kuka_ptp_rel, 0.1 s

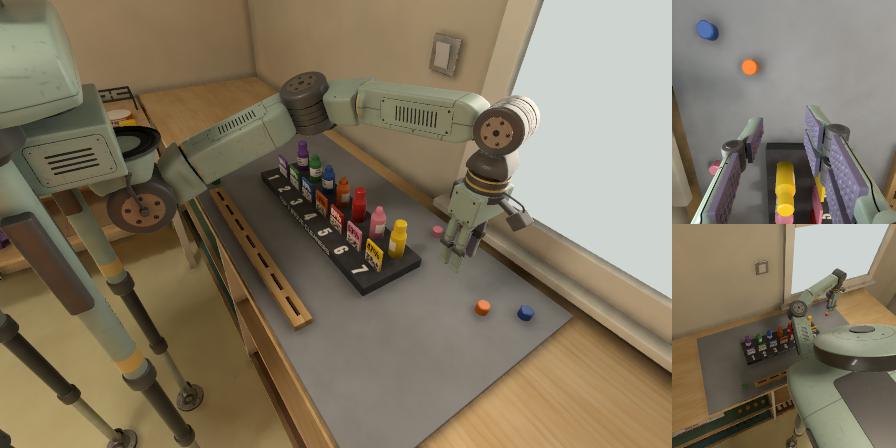R joints 2 110 89 72 71 97 15, 688 -382 170, 0 0 -100, -100 0 0, 43. Torso joints 620. Base. Camera 243 -629 606, 43 64 -64, 84 -54 2

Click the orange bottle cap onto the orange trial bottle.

PTP_REL {A1 -0.13, A2 0.02, A3 -0.06, A4 0.11, A5 -0.03, A6 -0.02, A7 0.00}
SET_base({forward 0.0, left -17.8, turn_left 0.00})
